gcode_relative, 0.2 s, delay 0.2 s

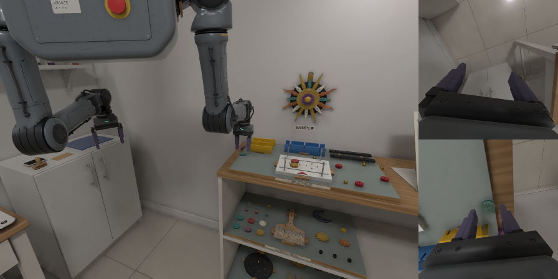R 407 -435 59, 0 0 -100, 51 86 0, 50. L 359 200 148, 0 0 -100, -50 87 0, 94. Base. Camera -558 -183 456, 94 -8 -33, -9 -99 -4

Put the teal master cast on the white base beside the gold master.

T1 G91 G1 X0.1 Y-0.2 Z-10.5
